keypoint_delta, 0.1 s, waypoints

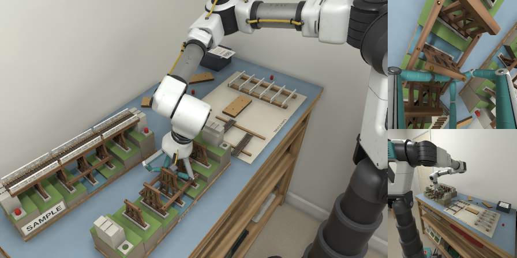R -91 754 661, -30 93 19, -75 -35 56, 8, tips 0 -12 166, 8 6 167, -8 6 167. Base. Camera 817, 0 66 75, 100 0 0

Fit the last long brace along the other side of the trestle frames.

R500501499494498507506503497t500503499i499498498m501498498 B500500501
